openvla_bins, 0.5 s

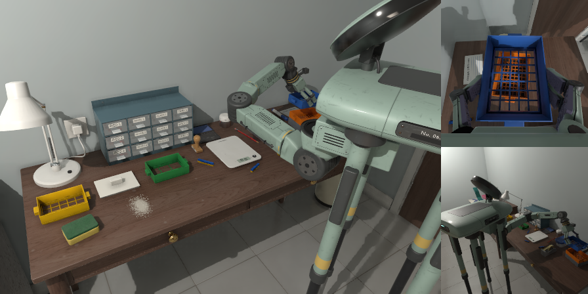R 417 -241 1554, 55 52 66, 45 48 -75, 105. Base. Camera 770, 3 -85 -53

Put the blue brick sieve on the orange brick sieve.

135 128 136 126 128 128 206 128 128 128
